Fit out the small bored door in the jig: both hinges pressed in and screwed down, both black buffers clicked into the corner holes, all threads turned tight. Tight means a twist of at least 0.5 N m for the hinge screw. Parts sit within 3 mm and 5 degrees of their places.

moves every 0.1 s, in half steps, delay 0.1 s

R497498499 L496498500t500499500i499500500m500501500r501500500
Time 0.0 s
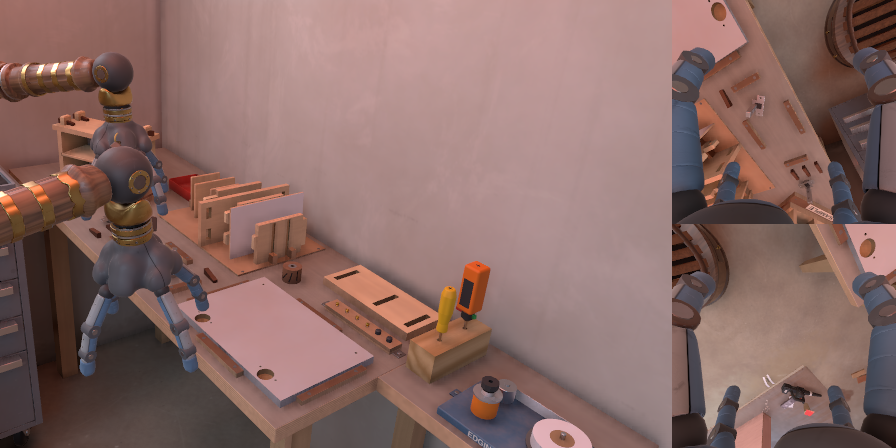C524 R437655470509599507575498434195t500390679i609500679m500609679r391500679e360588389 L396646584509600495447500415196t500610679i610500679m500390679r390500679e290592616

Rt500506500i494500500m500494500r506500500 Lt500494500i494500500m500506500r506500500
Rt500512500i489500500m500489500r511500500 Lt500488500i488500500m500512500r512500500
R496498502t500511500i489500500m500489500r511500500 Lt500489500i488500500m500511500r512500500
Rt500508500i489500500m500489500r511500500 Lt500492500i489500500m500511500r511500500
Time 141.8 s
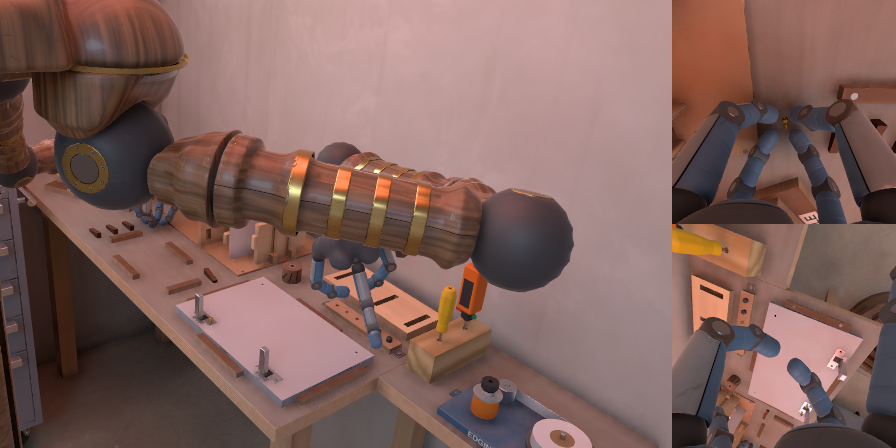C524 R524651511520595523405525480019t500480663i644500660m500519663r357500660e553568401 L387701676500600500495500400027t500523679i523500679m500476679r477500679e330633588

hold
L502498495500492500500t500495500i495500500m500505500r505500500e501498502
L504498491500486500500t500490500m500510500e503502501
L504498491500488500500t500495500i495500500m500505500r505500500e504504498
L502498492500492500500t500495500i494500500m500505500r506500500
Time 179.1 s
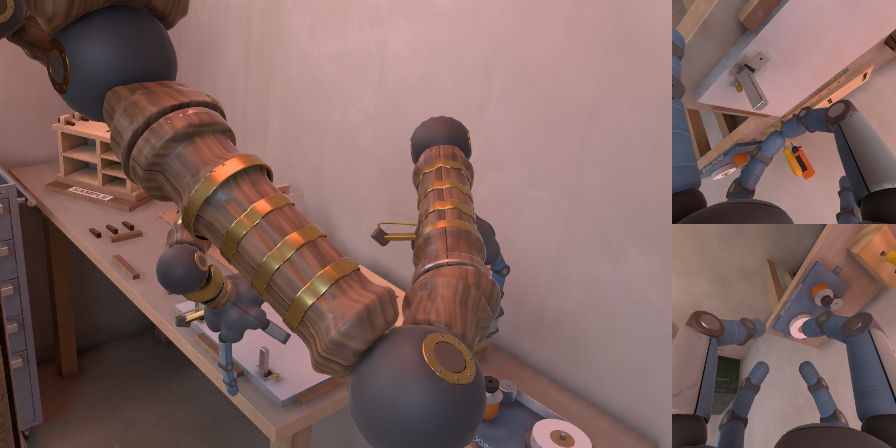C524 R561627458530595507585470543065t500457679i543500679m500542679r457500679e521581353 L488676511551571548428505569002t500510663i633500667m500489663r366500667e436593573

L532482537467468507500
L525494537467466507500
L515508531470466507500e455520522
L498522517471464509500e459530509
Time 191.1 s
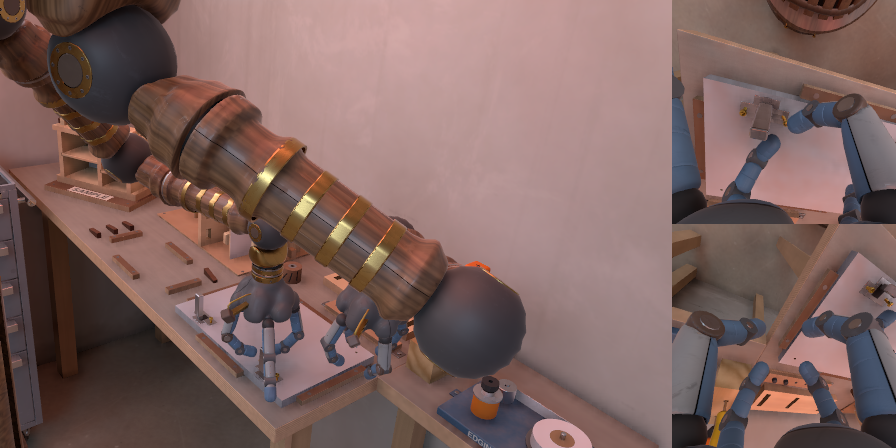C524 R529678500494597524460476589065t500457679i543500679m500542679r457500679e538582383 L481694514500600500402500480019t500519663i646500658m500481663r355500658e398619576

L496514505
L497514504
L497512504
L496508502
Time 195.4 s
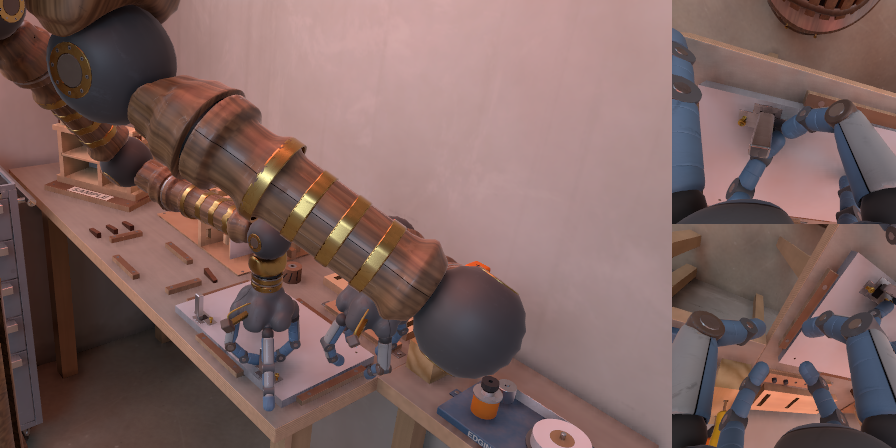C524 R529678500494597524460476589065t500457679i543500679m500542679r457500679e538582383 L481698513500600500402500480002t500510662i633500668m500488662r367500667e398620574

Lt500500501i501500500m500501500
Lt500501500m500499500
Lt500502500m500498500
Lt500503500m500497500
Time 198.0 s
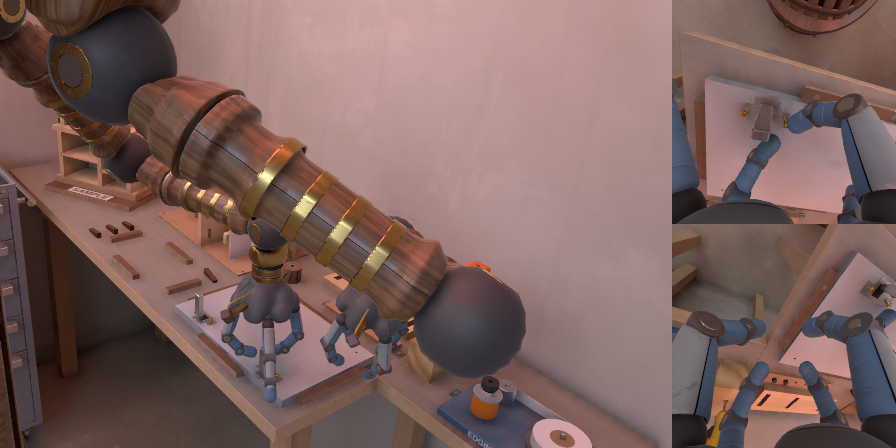C524 R529678500494597524460476589065t500457679i543500679m500542679r457500679e538582383 L481694513500600500402500480019t500519663i646500658m500481663r354500658e398619576

L498510508
L498512508
L498514505
L497512504
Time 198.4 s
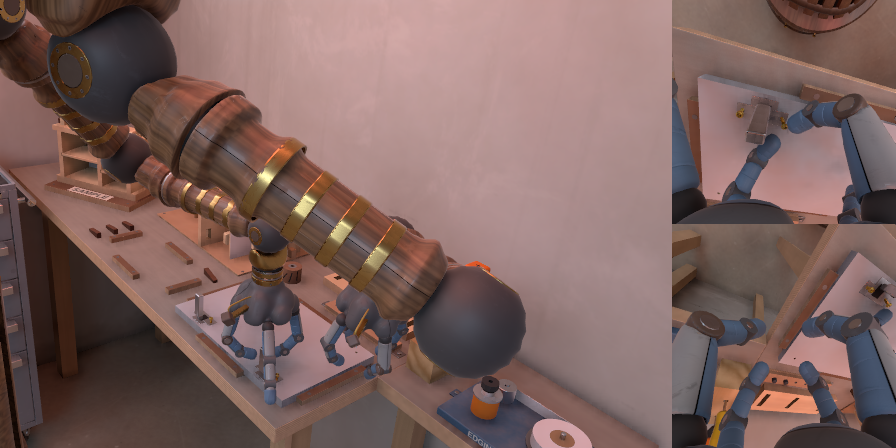C524 R529678500494597524460476589065t500457679i543500679m500542679r457500679e538582383 L481696515500600500402500480019t500519663i646500658m500481663r354500658e397619576

L498508501
L497504499
hold
hold
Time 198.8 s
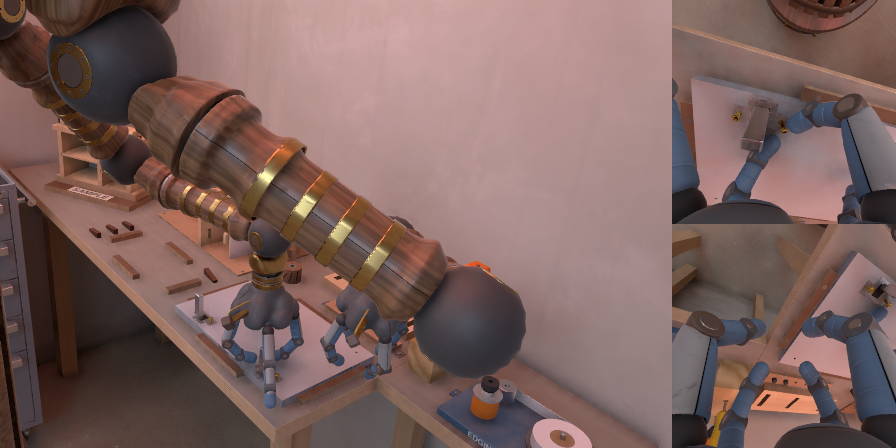C524 R529678500494597524460476589065t500457679i543500679m500542679r457500679e538582383 L481698515500600500402500480019t500519663i646500658m500481663r354500658e397620576

hold
Lt500495500m500505500
hold
Lt500495500m500506500
Lt500495500m500506500
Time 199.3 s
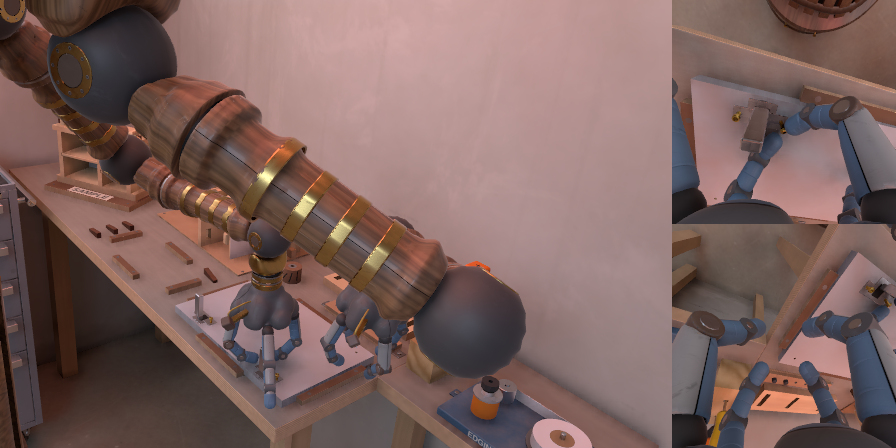C524 R529678500494597524460476589065t500457679i543500679m500542679r457500679e538582383 L481699515500600500402500480011t500515663i646500658m500485663r354500658e397620576

Lt500495500m500506500
Lt500495499m500506499
Lt500499499m500502498
Lt500499498i496500504m500504496r504500503
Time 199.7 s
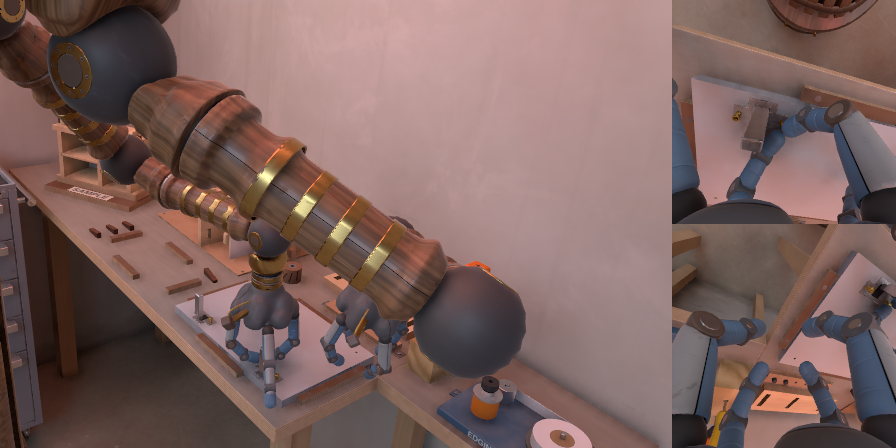C524 R529678500494597524460476589065t500457679i543500679m500542679r457500679e538582383 L481698515500600500402500480003t500510664i646500658m500488665r354500658e397620576

Li493500506r505500505
Lm500503498r507500506
Lr507500505
L497500499i496500503m500502499r504500503
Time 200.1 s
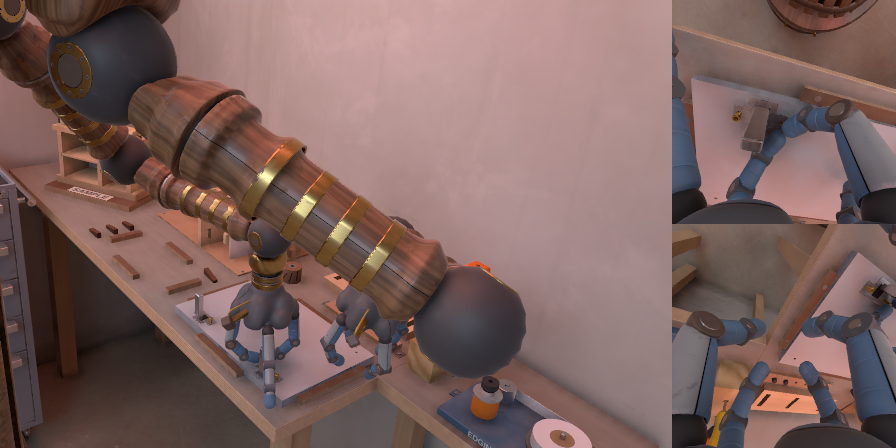C524 R529678500494597524460476589065t500457679i543500679m500542679r457500679e538582383 L481698515500600500402500480002t500511663i639500663m500489663r360500663e397620576

L498500496i496500503r503500502
L497498495i496500503r503500502
L497498495
L497500495
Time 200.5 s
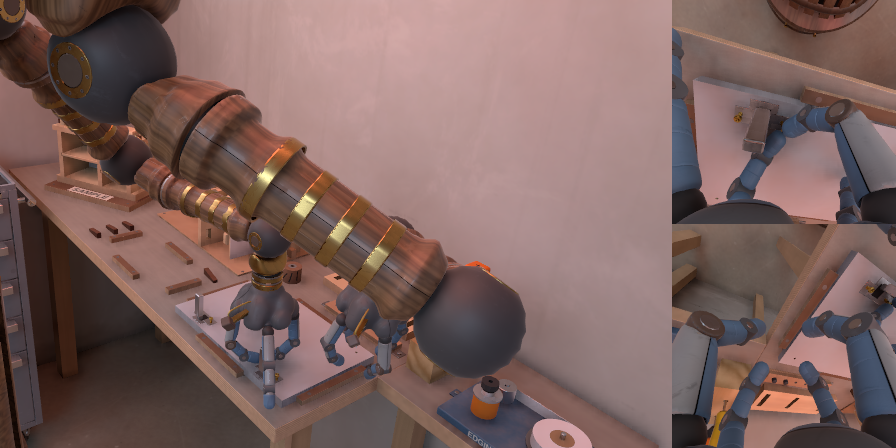C524 R529678500494597524460476589065t500457679i543500679m500542679r457500679e538582383 L481698514500600500402500480002t500511663i635500666m500489663r365500666e397620576

L497500495
hold
L498500496
L498500496
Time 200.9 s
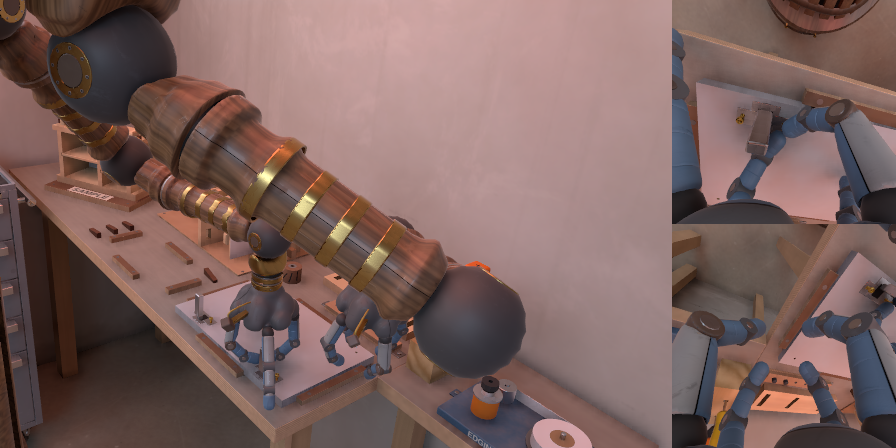C524 R529678500494597524460476589065t500457679i543500679m500542679r457500679e538582383 L481698514500600500402500480002t500511663i635500667m500489663r366500667e398620575

hold
L496500497
hold
hold
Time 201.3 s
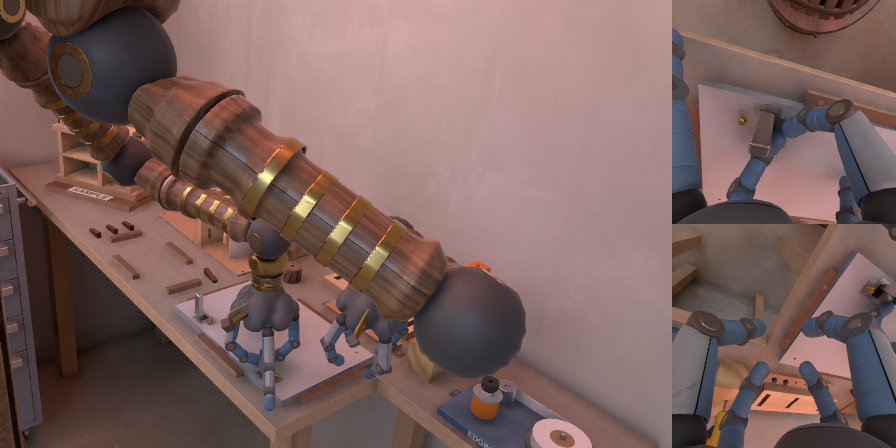C524 R529678500494597524460476589065t500457679i543500679m500542679r457500679e538582383 L481698513500600500402500480002t500511663i635500667m500489663r366500667e398620575

Li499500501
hold
Li499500500
Li501500499
L497502499i501500499
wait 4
L496504500
hold
hold
L498502501
L497500499
hold
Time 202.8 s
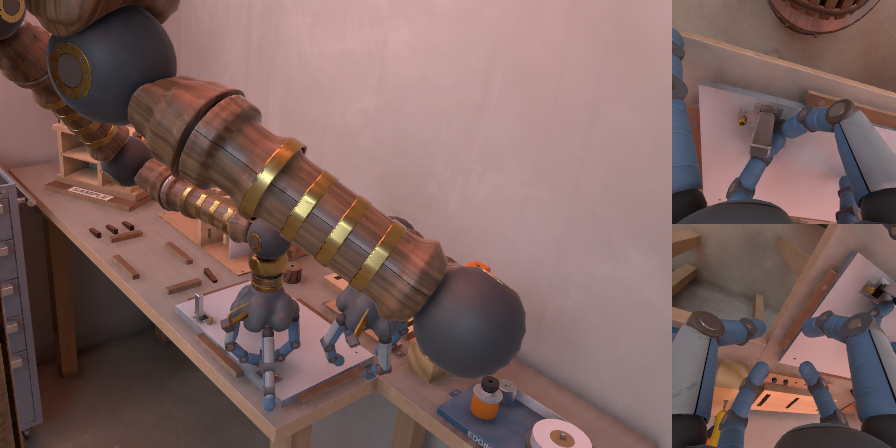C524 R529678500494597524460476589065t500457679i543500679m500542679r457500679e538582383 L481698513500600500402500480002t500511662i634500667m500489663r366500667e398620575

L496498500
hold
L498498501i499500501
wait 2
Lm500501499
Lt500500499i501500499m500499500
Lt500501500
Lt500502500m500498500
Lt500503500m500497500r499500499
Lt500507500i506500496m500492500r494500496
Li508500494r491500493
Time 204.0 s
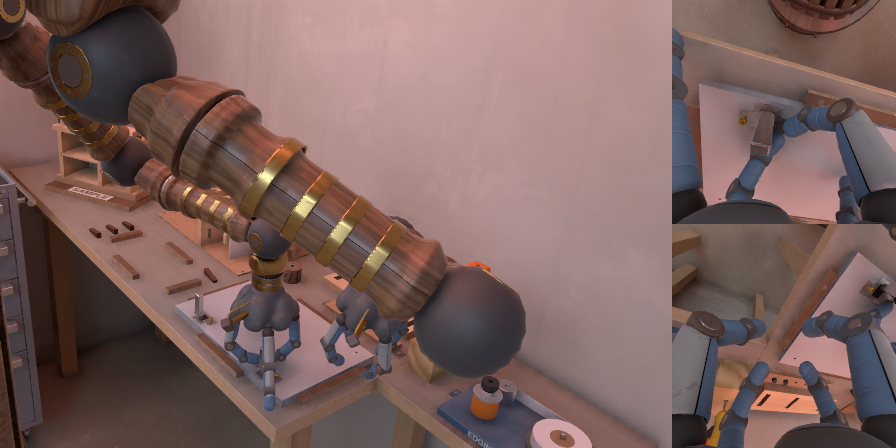C524 R529678500494597524460476589065t500457679i543500679m500542679r457500679e538582383 L482698513500600500402500480006t500513662i635500667m500487663r366500667e398620575

Li508500494r491500493
Lt500502500i505500496m500498500r494500495
Li504500496r496500497
hold
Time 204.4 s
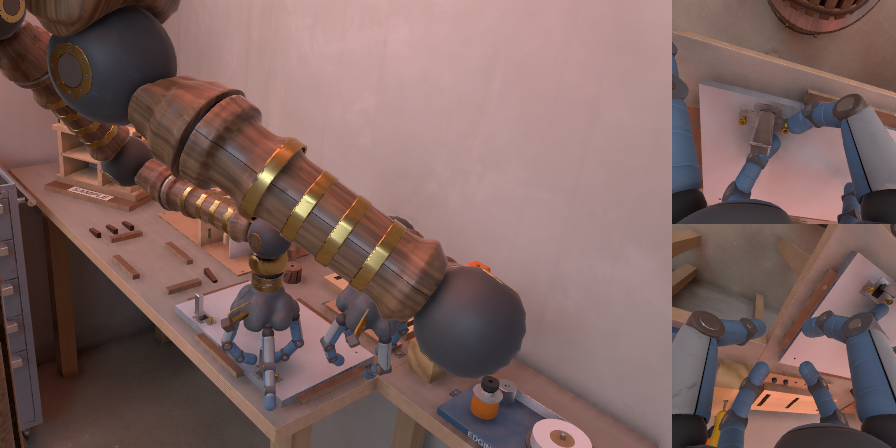C524 R529678500494597524460476589065t500457679i543500679m500542679r457500679e538582383 L482698513500600500402500480019t500519663i643500660m500481663r356500659e398620575

Li503500497
Li503500497
hold
L496496500
L496490500i503500497
